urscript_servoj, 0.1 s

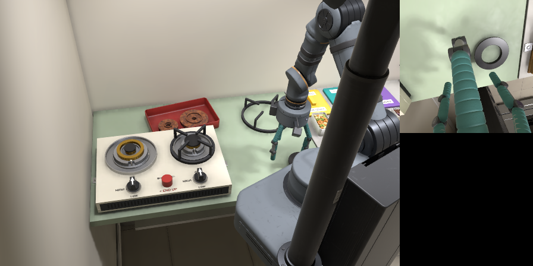R joints 91 -84 35 133 -3 14 -19, 334 -191 71, 0 0 -100, 13 -99 0, 104. Torso joints 794. Base. Camera -287 565 987, 62 -41 -67, -54 -84 1
servoj([1.5857, -1.4589, 0.6123, 2.3139, -0.0500, 0.2467, -0.3343])
rq_move(48)
set_torso([0.794])
set_base([0.000, 0.000, 0.0000])

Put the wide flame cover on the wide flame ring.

servoj([1.7062, -1.4282, 0.6878, 2.2955, -0.0259, 0.1804, -0.4762])
set_torso([0.796])
set_base([0.000, 0.000, -0.0001])
